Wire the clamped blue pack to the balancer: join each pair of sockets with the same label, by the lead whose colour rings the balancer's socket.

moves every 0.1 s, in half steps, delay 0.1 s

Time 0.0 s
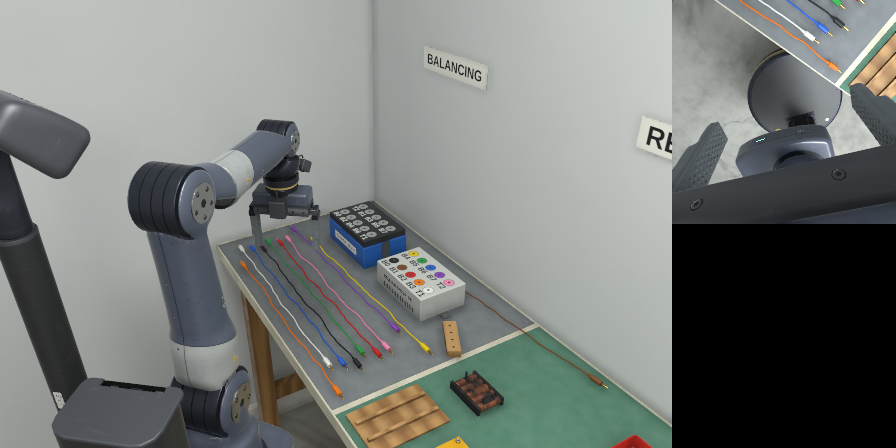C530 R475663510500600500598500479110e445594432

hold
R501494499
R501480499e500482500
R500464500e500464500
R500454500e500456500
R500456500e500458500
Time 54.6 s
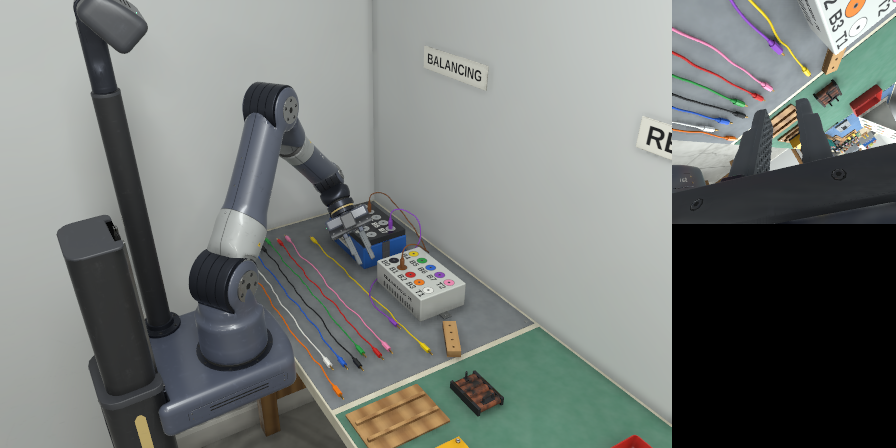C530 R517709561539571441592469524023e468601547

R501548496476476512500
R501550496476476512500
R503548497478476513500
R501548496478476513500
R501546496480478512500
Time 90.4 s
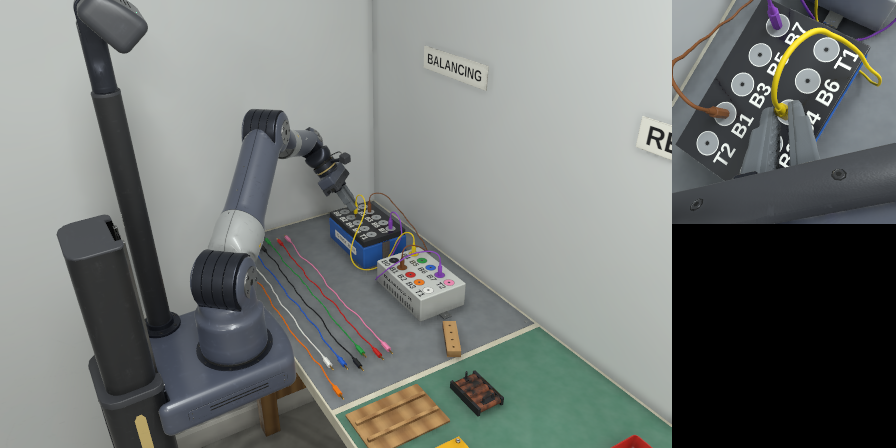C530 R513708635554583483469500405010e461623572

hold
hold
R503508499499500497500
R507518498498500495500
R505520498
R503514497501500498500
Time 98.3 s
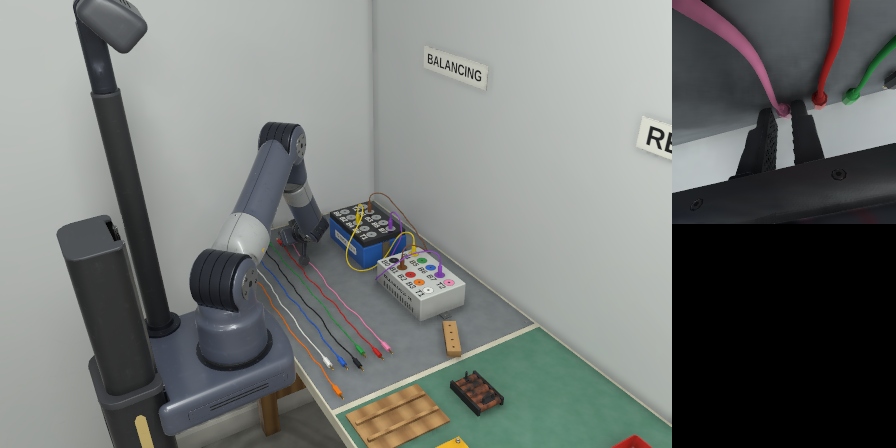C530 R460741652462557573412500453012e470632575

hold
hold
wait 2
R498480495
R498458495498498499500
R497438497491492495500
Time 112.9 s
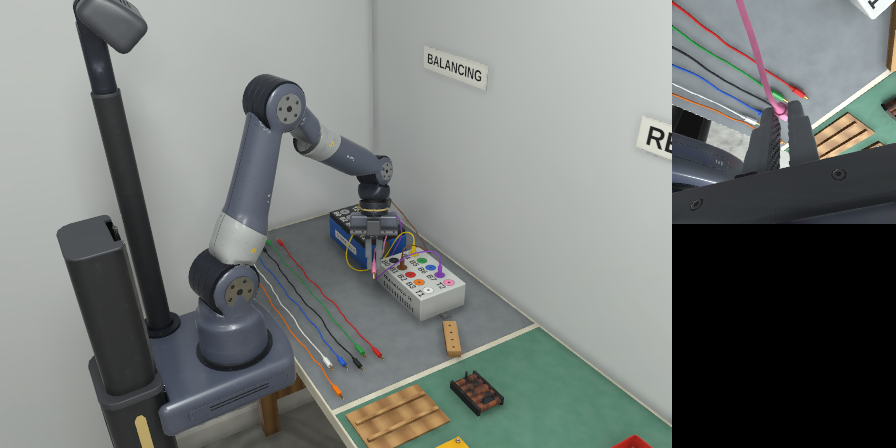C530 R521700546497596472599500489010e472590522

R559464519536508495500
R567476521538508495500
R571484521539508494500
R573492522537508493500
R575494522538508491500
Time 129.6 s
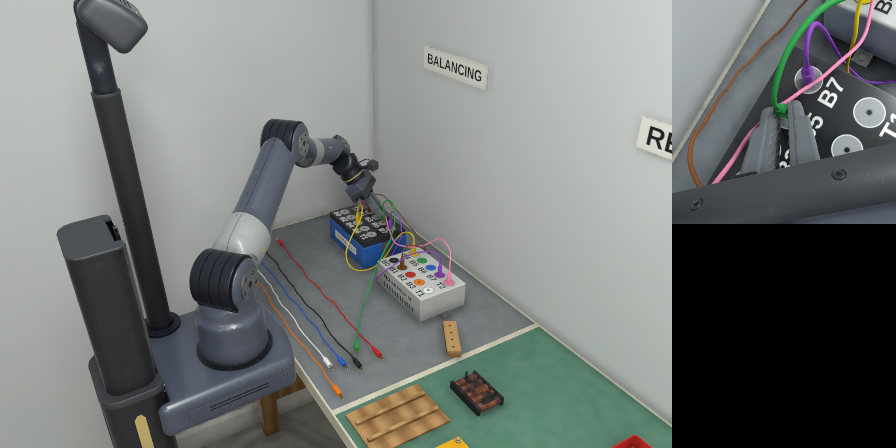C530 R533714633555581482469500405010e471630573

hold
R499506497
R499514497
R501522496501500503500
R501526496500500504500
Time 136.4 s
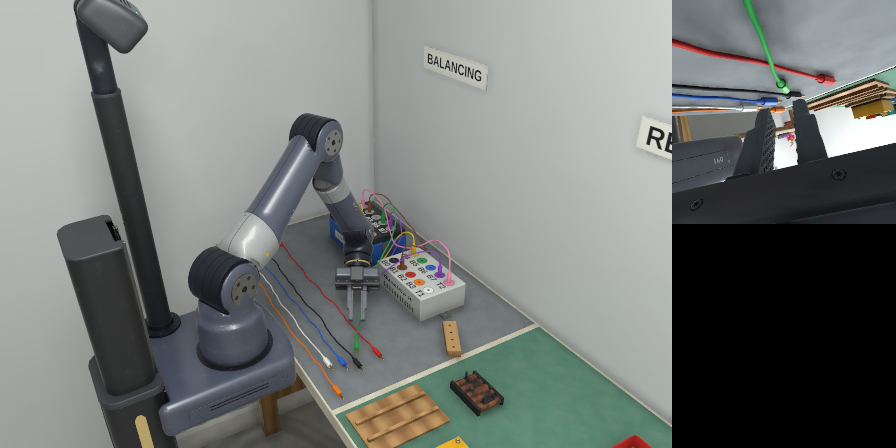C530 R509733533494557418600500493018e490623557

R497530447
R497530473500496500500
R498528489
R498522495
R501512498
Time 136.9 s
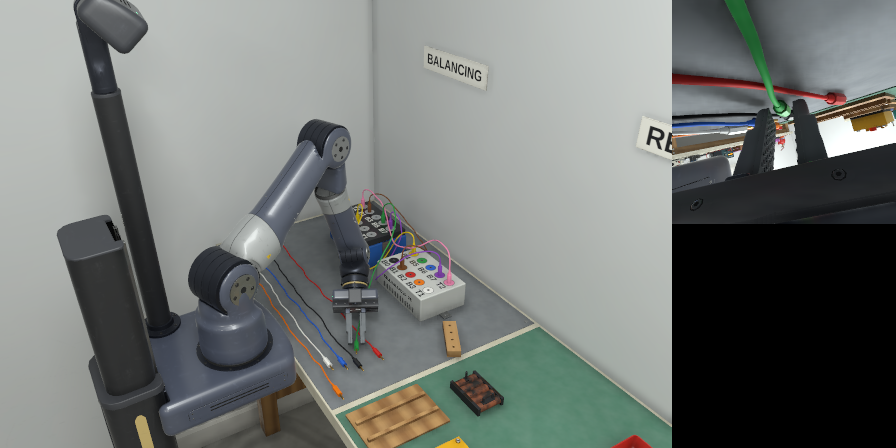C530 R508741523498557418600500498018e494626556

hold
hold
R501504498502500501482
R501502498
hold
hold
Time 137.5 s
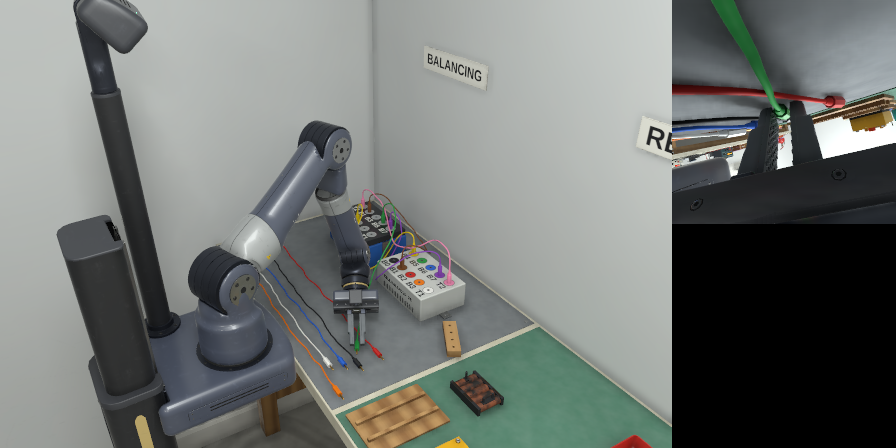C530 R509741523498556418600500498011e495627556

hold
hold
hold
R496482499
R496458499504502500500
R500432500513502499500
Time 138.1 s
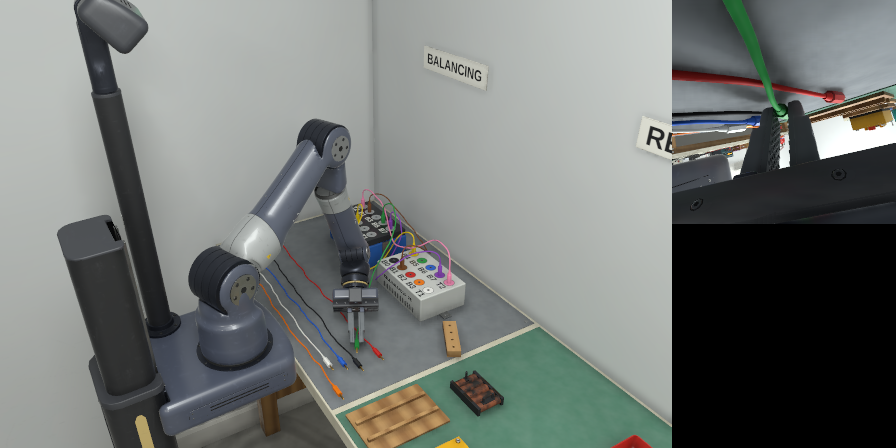C530 R508739523498557418600500498010e494626556

R501414503523500500500
R506406511532500500500
R510408519537502499500
R518412526539502500500
R522420532537500499500
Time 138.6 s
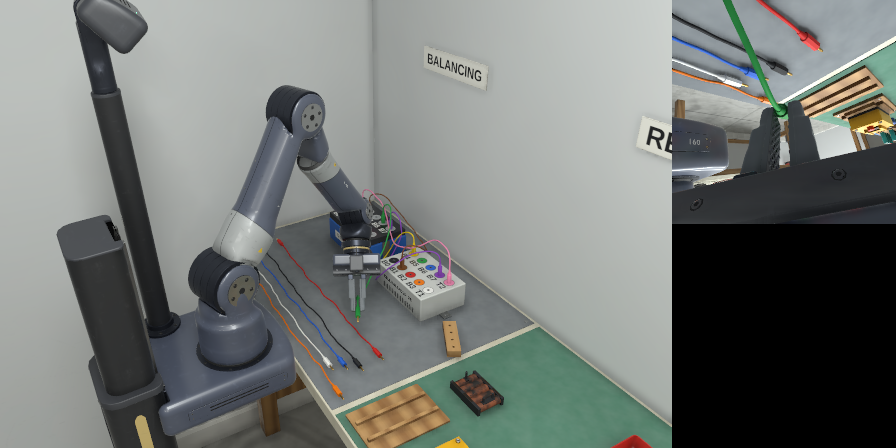C530 R510716527498577436600500497010e482601537

R528428539537500499500
R534432545537500497500
R538442551537500497500
R541452556537502499500
R545462560539502500500
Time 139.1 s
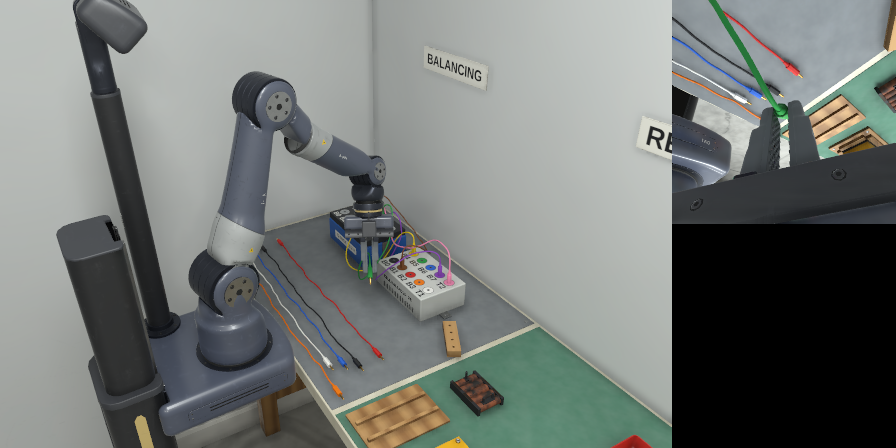C530 R519698539499594467600500497010e469589520

R550470564539500500500
R553478568539500498500
R554486570537500497500
R556490573539502498500
R556494573539502498500
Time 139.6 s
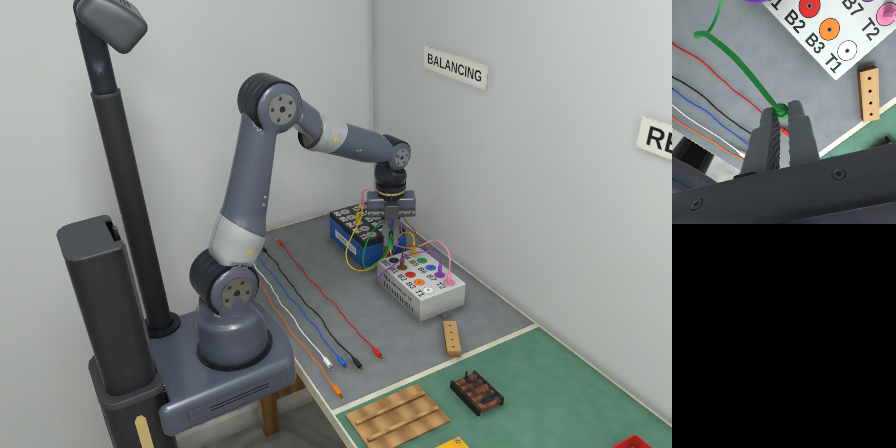C530 R531692555500600498600500496010e471589517

R557494574539500498500
R557496575537500497500
R559502576539502498500
R557516575539502498500
R550544564539502498500
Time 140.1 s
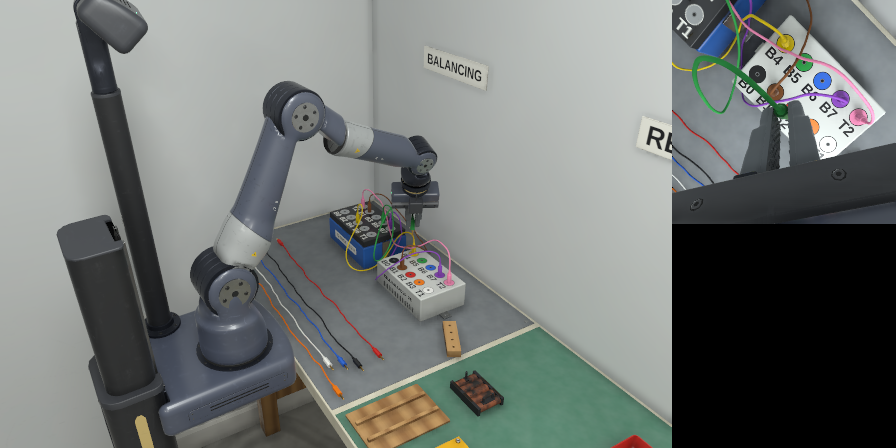C530 R549691578501593536600500495010e482594521

R536572550536500497500
R520582527524500499500
R505578508511502500500
R498564499504502500500
R494548498
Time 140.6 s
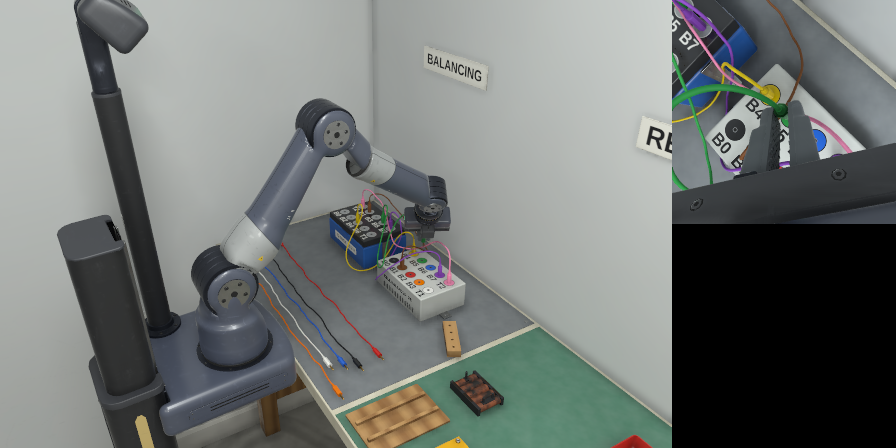C530 R556710588503583556600500495010e496605526

R497524497
hold
hold
hold
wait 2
R496510499
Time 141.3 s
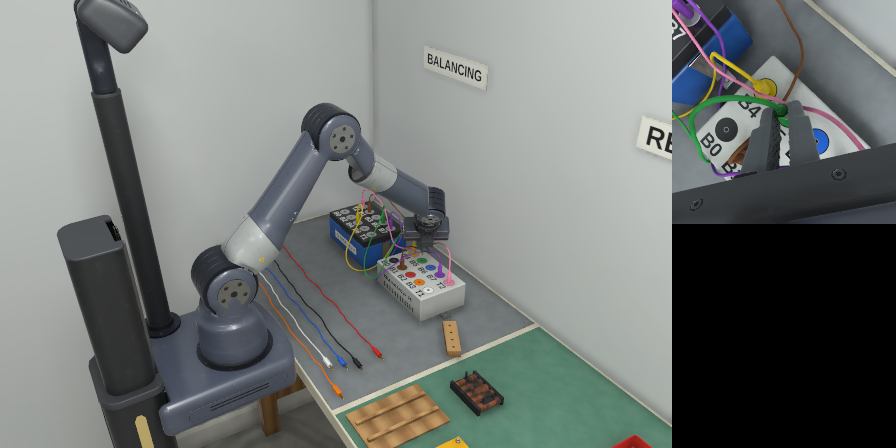C530 R556714587503583556600500494010e499608527

R496522500501500498500
R497522501
R498516499
R499512497
R499510497
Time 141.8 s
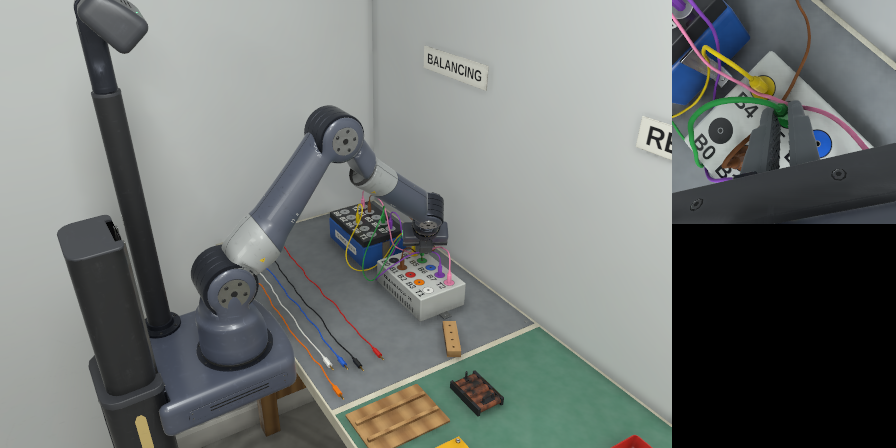C530 R555719588504583556600499494010e500610528

R499506497
hold
R498502499500500500500
hold
hold
R498508499
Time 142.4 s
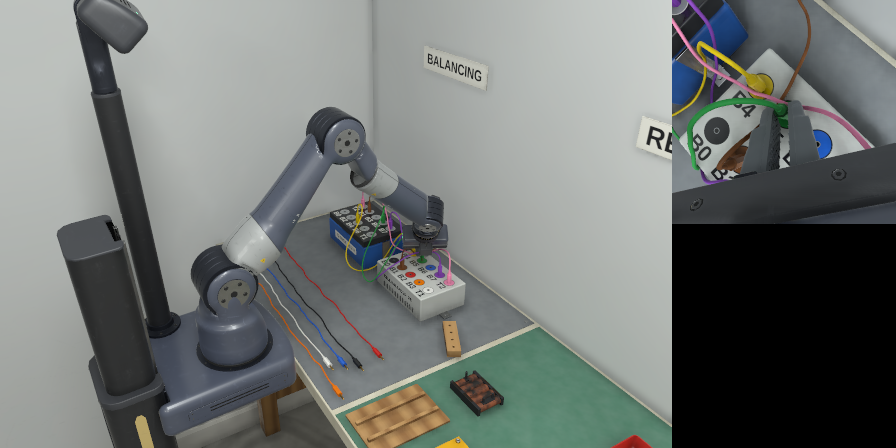C530 R555720588504582557600499494010e501611528

R498514499
R498522499497500501500
R497526501496500500500
R497528501
R497528501
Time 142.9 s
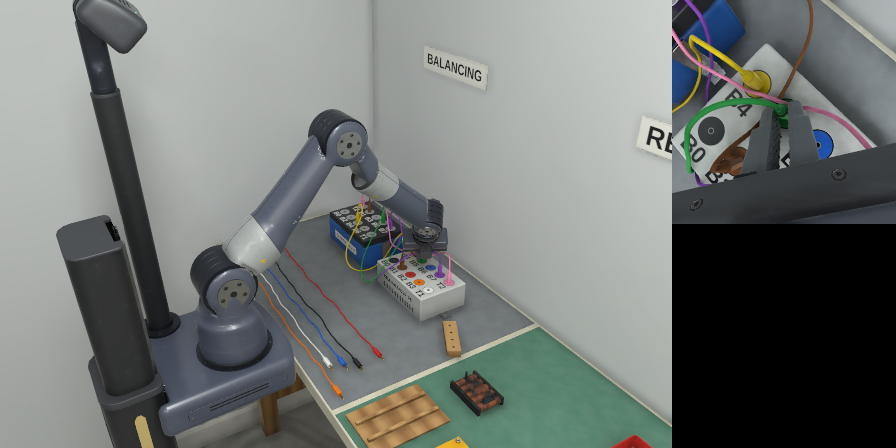C530 R555723588504583556600499494011e502612529

hold
hold
hold
R497518501
R498512499497500501500
R498504499
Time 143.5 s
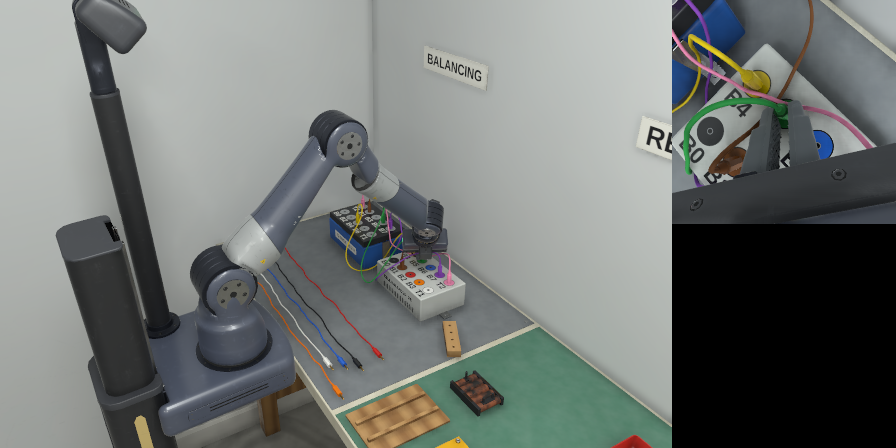C530 R555723588504582557600499494010e502613529

R498498499500500500500
R496496499
hold
hold
R498496499500498500510
hold
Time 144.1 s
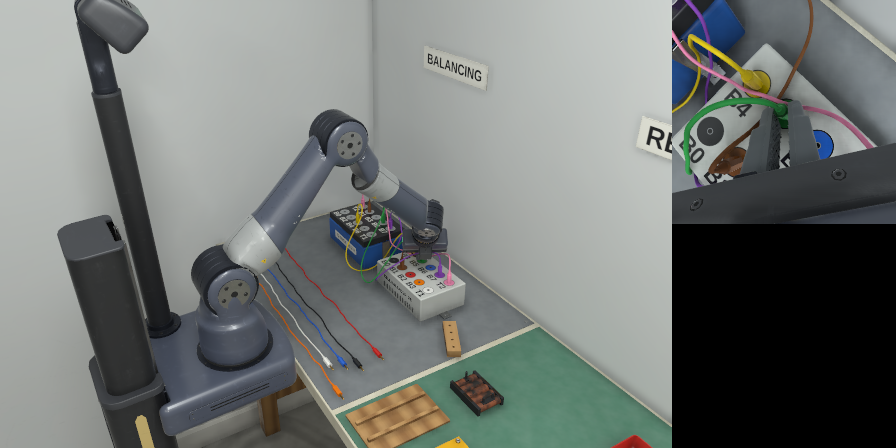C530 R555723588504582557600499494010e502612529

hold
hold
R498474493
R498432482
R496400477496500500500
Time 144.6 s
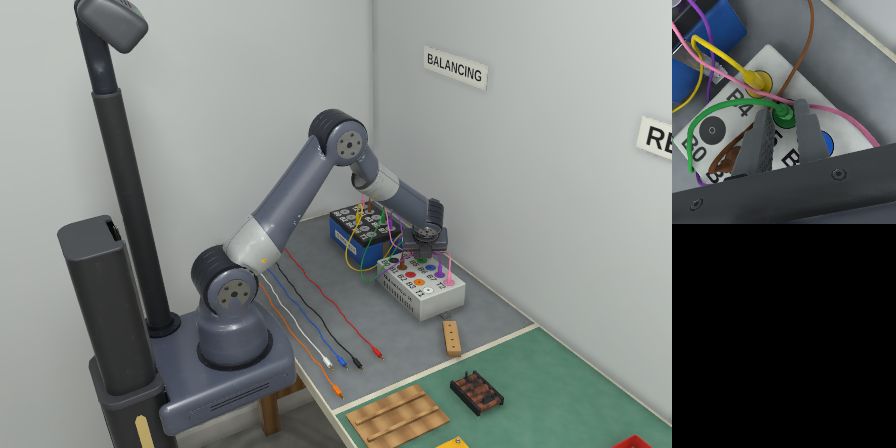C530 R555722588504582557600499495020e501611528

R494394483491498501500
R486404480482494502500
R469426464471490502500
R453450450466488500500
R444476440464488499500
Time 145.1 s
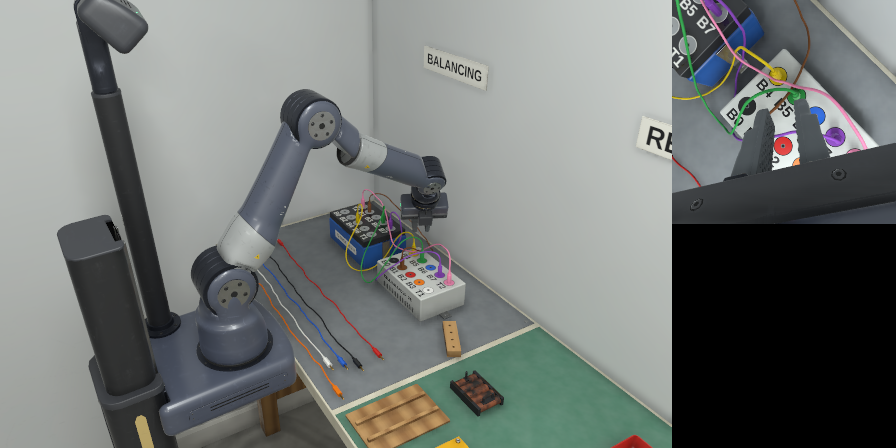C530 R552696581501589545600499499020e488598522

R442492435462486498500
R442500435462486498500
R443504437462488498503
R444506440465488497500
R446506439463488496500
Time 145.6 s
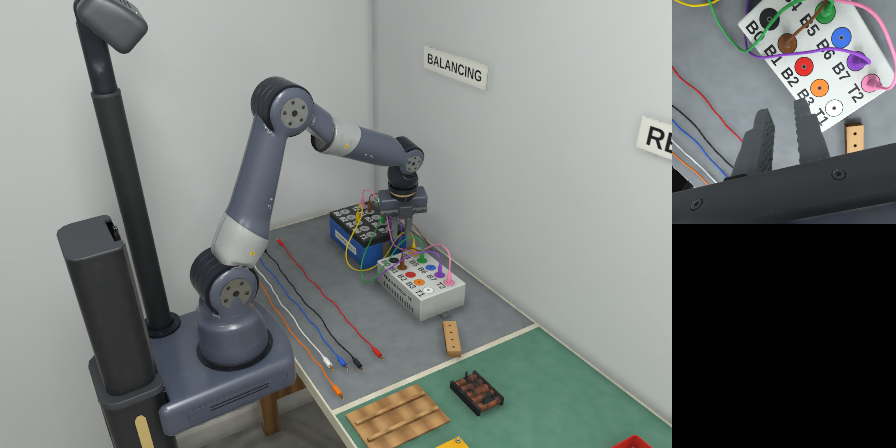C530 R537693564500599513599499511023e476591519

R446504439464488495500
R450504440464488495500
R451508443464488495500
R453514443464488493500
R453520443465488491500
